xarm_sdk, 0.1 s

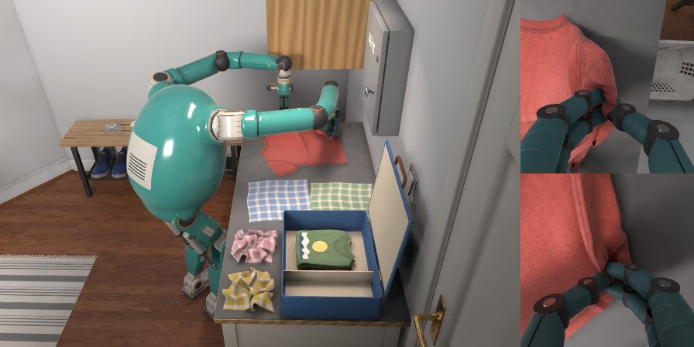R 624 -263 45, 4 -1 -100, 99 14 4, 0, tips 0 -6 146, 12 7 147, -12 6 147. L 544 -45 124, 0 1 -100, 74 67 1, 0, tips 0 6 146, 12 -6 148, -12 -5 147. Base. Camera -849 -1404 1187, 54 60 -59, 72 -69 -4
right.set_servo_cartesian([624.2, -262.6, 44.9, 177.7, 0.6, 97.8])
right.set_gripper_position(0)
right.move_thumb(0.0, -6.0, 145.7)
right.move_index(11.5, 7.0, 147.0)
right.move_middle(-11.5, 5.7, 147.0)
left.set_servo_cartesian([543.7, -44.9, 124.3, 179.7, -0.4, 132.3])
left.set_gripper_position(0)
left.move_thumb(0.0, 5.6, 146.4)
left.move_index(11.5, -6.1, 147.7)
left.move_middle(-11.5, -4.6, 147.1)
base.move(0.0, 0.0, 0.0)

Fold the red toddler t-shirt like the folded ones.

right.set_servo_cartesian([633.3, -259.9, 46.9, 177.5, 1.3, 101.3])
right.move_thumb(0.0, 26.9, 122.7)
right.move_index(11.5, -20.6, 130.6)
right.move_middle(-11.5, -22.5, 130.6)
left.set_servo_cartesian([537.2, -50.3, 126.3, 179.0, -0.3, 132.3])
left.move_thumb(0.0, -18.9, 131.9)
left.move_index(11.5, 13.3, 137.1)
left.move_middle(-11.5, 13.6, 137.5)
